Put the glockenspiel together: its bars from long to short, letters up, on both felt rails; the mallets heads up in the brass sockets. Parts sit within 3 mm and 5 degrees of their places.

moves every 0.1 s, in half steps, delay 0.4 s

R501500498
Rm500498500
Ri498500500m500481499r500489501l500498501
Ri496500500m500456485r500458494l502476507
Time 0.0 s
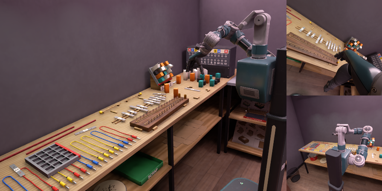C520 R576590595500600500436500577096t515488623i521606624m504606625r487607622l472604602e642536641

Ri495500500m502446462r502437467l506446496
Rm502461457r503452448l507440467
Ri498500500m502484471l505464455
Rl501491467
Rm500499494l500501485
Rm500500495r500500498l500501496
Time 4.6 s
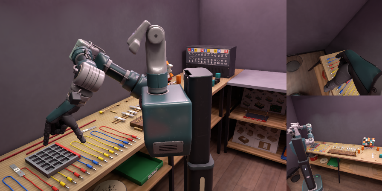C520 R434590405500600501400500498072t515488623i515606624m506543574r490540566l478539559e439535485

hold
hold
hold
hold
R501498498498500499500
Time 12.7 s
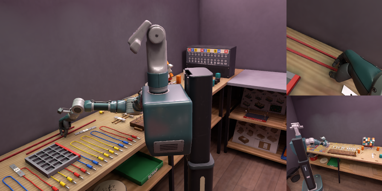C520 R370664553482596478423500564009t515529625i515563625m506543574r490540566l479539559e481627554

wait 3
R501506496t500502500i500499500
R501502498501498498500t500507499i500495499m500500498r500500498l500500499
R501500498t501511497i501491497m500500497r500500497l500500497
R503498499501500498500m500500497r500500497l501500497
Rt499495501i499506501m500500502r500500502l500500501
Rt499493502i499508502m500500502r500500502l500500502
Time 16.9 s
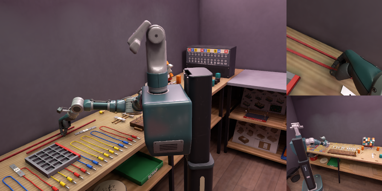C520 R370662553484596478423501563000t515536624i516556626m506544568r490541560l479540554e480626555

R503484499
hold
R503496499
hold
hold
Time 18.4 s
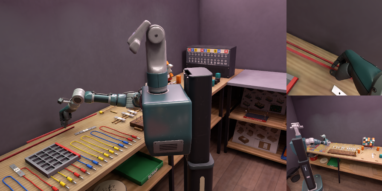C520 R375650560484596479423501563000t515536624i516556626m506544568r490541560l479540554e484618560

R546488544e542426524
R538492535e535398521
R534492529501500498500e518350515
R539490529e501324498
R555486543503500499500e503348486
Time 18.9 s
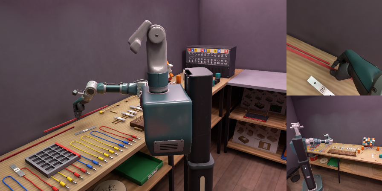C520 R390646578485597480423501564000t515536624i516556626m506544568r490542560l479540554e500602569

R571482557503502499500t500507498i501493498
R582484561503502497500t500506498i501494498m500500499r500500499
R592488563i501495498
R597488560503502497500
R601488555r500500501
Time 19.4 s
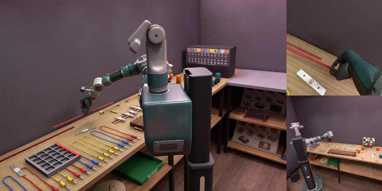C520 R402644589486597481423502564000t515536624i516556626m506544568r490542560l479540554e504564568

R603488550503500497500t501505499m500500501
R605490546503500497500
R607490540
R608490537501502496500
R610490531
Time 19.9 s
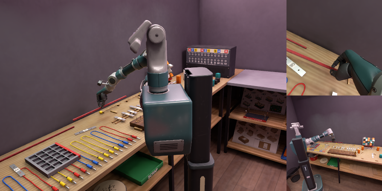C520 R428640605488598483425501566000t515536624i516557626m506544567r490541560l479540554e518555565

R611490527503500497500
R613490522503500497500
R615490518504502495500
R614490513e567510469
R614492509501502496500e565514466
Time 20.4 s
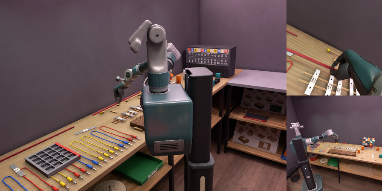C520 R456638614489598485425502567000t515536624i516556626m506544568r490541560l479540554e538555560

R613494505e567518460
R615494499503500497500
R615496493503500497500
R611498487501502496500
R592502486501502496500
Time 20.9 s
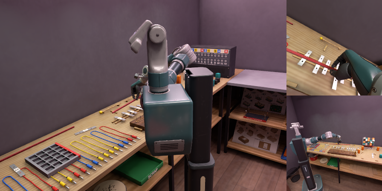C520 R486637618491599487426502568000t515536624i516556626m506544568r490541560l479540554e557557550

R568502488e527506472
R552506487e494462487
R540514489501500498500e479450499
R531524492e488480504
R517528495
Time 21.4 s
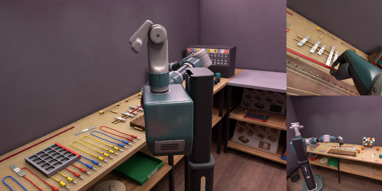C520 R512637615493599489427502568000t515536624i516556626m506544568r490541560l479540554e572561538

R507522498
R499512497
R497506497
R497502497
hold
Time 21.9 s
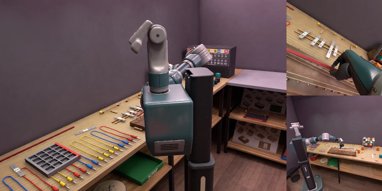C520 R520642614493599489427502568000t515536624i516556626m506544568r490541560l479540554e570556537

hold
Rt502506498
hold
hold
hold
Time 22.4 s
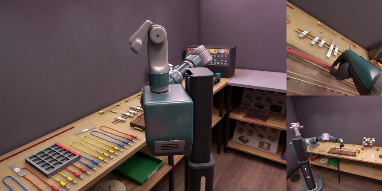C520 R519643614493599489427503568000t515536624i516556626m506544568r490541560l479540554e570557537

hold
hold
R496500499
R494500498
hold
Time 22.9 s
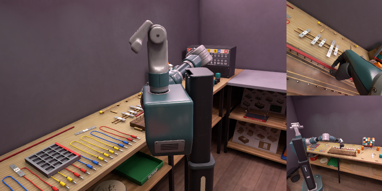C520 R519643614493599489427503568000t516537624i516557626m506544568r490541560l479540554e570557537

hold
hold
R498498495501500498500
R498496493501498496500
R500500489502496494500
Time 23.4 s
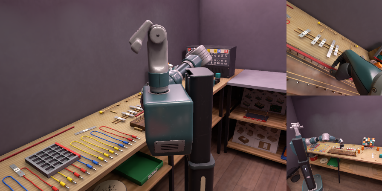C520 R519643614493599489427503568000t516537624i516557626m506544568r490541560l479540554e570557538

R502504488502496494500
R501510490501498496500
R503514492
R502512494501500498500
R501506496
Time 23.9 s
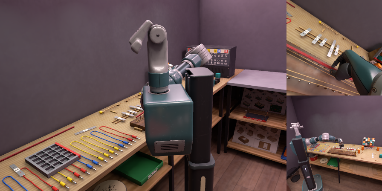C520 R519644612497599490426504567000t516537624i516557626m506544568r490541560l479540554e569555537

R499502497
hold
Rt500505499
hold
hold
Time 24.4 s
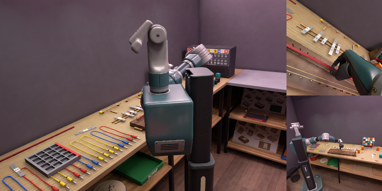C520 R520646612498600490426505567000t516537624i516557626m506544568r490541560l479540554e570556537

hold
hold
hold
hold
R498502499
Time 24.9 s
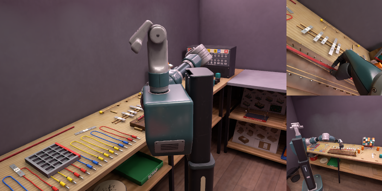C520 R520646612498600490426505567000t515536624i516557626m506544568r490541560l479540554e570556537

R497506501
R496508501
R496508501
R494506500
R494504500
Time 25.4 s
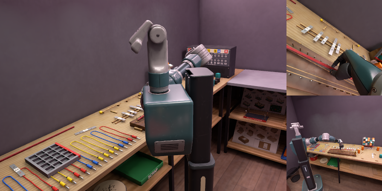C520 R520647612498600490426505567000t515536624i516557626m506544568r490541560l479540554e570556538

R494502500
R496502501
R496502501
hold
R496500499
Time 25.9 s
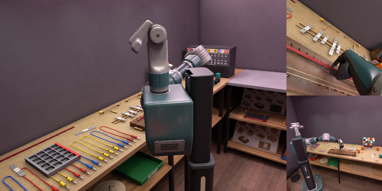C520 R519649613498600490426505567000t515536624i516557626m506544568r490541560l479540554e569557539

hold
hold
hold
hold
R503502499499502502500
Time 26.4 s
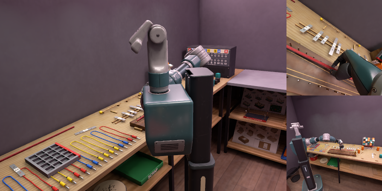C520 R519649613498600490426505567000t515536625i516557626m506544568r490541560l479540554e569558539

R505506498
R505510498497502503500
R501512498495502502500
R500514500495500502500
R500512500497500503500
R498512499497500503500
R498512499497500503500
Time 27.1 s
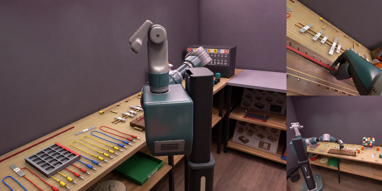C520 R520651613496599489427505568000t515536625i516557626m506544568r490541560l479540554e570561540

R498510499
R499506497499500502500
R499504497
hold
R499502497
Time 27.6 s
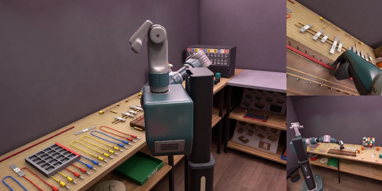C520 R520655613493599485426505567000t515536625i516557626m506544568r490541560l479540554e570565541

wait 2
Rt501507498
Rt501508497i501493498m500500499r500500499
Rt500509497i501492498m500500498r500501498l500501499
Ri501491497m500500497l500501498
Rt501510497i502490497r500501498
R499500497i502489497m500501498r499501498l500501498
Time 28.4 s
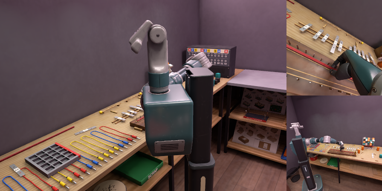C520 R520656613492599485426505567000t515537624i516557626m506544568r490541560l479540554e571566541

R498494495503500497500t501511497m500501498r499501498
R497488490504502495500
R496490492504502495500t501509497i501491496
R496498494t500505498i500494497
R496504499i501495498m500499502r500499501l501499502
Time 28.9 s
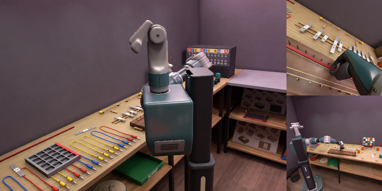C520 R520655613493599485426505568000t515537624i516556626m506545564r490543557l478542552e570565541

R499508497499500502500m500499503r500499502
R499506497t501505499r500499503l501499502
R499504497m500500502l500499502
Rt501505499i501493498
Rt501506498i501492498l501500500
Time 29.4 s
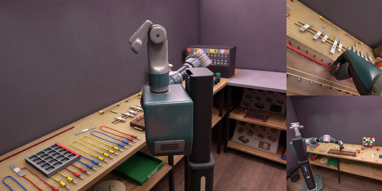C520 R520655613495599487427505568000t515537624i516557626m506544565r490542557l478541552e570563540

Rt501507497i501491497m500500499r500500499l501501499
Rt501508497i501490497m500501497r500501498l500501498
Rt501510497i501489496m500500497r500501497
Rm500501498l500501498
Rm500500498
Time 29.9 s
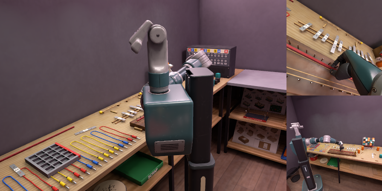C520 R520655613494599487427504568000t515537624i517557626m506544567r490542560l479540554e570564540

Rr500501499
R499500497
R499496497e494496506
R499490497
R499480496501498498500t501509497i502491497
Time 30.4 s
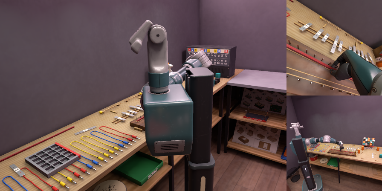C520 R519655613494599487427504568000t515537624i516556626m507545563r490543557l478542551e570564540

R499470496501498496500t501506498i501494498m500500501
R500468494501498496500t501505499i501495499m500500502r500499502l501499501
R500472494501498496500m500499503l501499502
R502478494501498496500m500499503r500499503l501499502
R499482496501498496500r500499502l500499502
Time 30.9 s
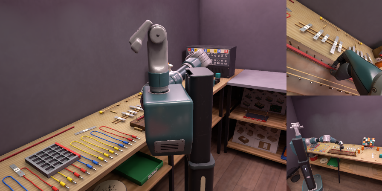C520 R520652612495599487426505568000t515537624i516556626m507545563r490543556l478542551e570560540

R499488496
R499492497
hold
hold
hold
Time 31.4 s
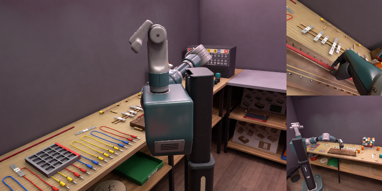C520 R520647612499599488426507567000t515537624i516557626m507544567r490541560l478540554e569556538

hold
hold
R497498497503500499500
hold
R497498497508502496500
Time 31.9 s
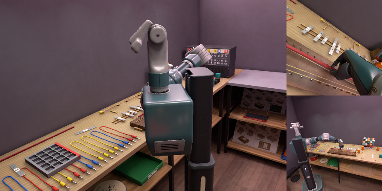C520 R521646612498599488426507566000t515537624i516557626m507544567r490541560l478540554e569556538

R499498497510502495500
R497500497510502495500e491486501
R499500497510502497500
R497500497507502498500e489484502
R499500497507502498500
